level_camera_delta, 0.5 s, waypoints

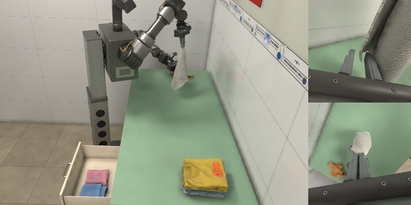R 220 642 1789, 15 99 -8, -71 6 -70, 2. L 249 870 1836, 71 25 -66, -68 0 -73, 23. Base. Camera 1838, 2 53 85, 100 -3 0

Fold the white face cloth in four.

R500500500500500500498 L498500498500500500477 B500500500
